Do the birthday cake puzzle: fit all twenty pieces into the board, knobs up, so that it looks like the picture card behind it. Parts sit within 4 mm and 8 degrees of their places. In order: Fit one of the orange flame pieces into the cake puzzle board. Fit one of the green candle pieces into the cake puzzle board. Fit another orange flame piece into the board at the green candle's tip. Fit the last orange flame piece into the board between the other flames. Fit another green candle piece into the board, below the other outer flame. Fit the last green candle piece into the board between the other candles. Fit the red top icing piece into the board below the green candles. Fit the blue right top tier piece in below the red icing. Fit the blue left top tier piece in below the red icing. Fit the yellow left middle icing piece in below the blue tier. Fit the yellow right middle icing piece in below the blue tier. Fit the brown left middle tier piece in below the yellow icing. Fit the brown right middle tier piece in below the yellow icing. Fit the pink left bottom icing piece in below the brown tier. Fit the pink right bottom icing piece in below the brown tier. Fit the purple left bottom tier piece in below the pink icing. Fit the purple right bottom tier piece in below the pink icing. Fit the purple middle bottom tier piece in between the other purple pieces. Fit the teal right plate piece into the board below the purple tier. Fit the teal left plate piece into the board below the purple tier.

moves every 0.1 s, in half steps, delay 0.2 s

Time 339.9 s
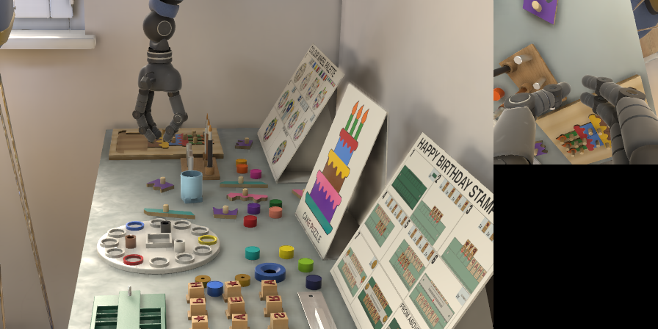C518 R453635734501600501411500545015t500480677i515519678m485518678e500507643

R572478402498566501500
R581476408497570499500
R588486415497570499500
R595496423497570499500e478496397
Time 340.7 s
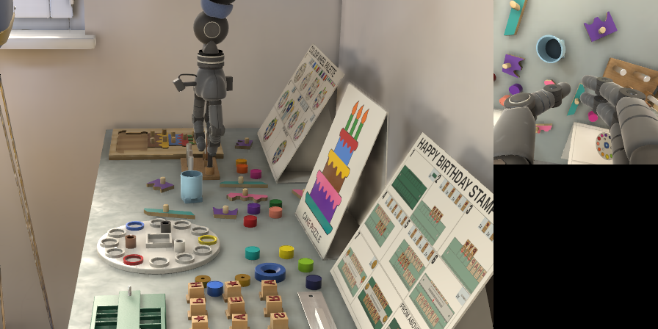C518 R485631699500600501476499597015t500480677i515519678m485518678e495502600

R616522462499562498500
R618522468499560498500e496518493
R620520475499558498500e501518509
R620520483501556497500e504520517
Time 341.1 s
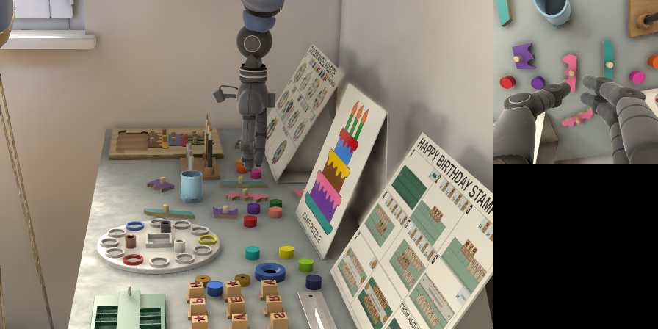C518 R512637688499600500527500596015t500480677i515519678m485518678e492507592

R608518489501550497500
R585512491499538496500
R551506497498522497500
R520500501499510498500
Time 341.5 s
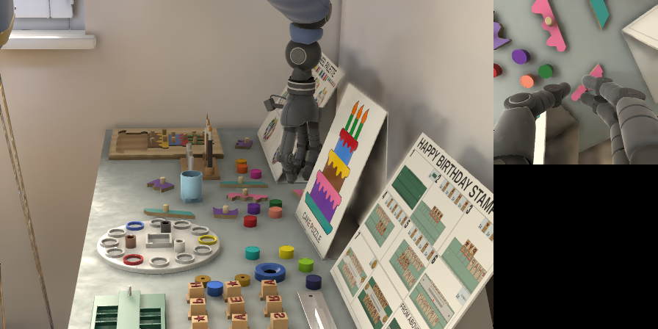C518 R536641684499600500561501579015t500480677i515519678m485518678e493510596

R502498503
hold
hold
hold
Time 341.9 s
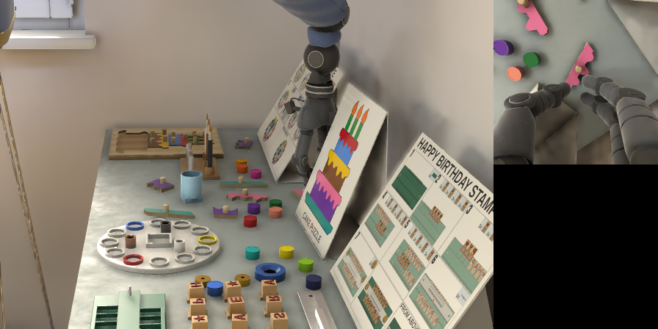C518 R541642683499600500567501574015t500480677i515519678m485518678e493511597

hold
R498496504
hold
hold
hold
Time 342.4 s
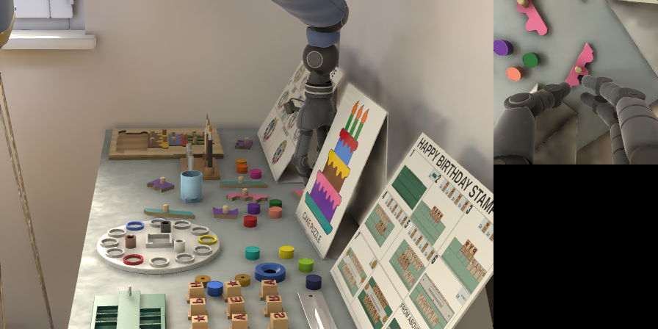C518 R541642684500600500567500574015t500480677i515519678m485518678e493511598

R489506512
R480516520501500497500
R482526519
R489528509
R495526503
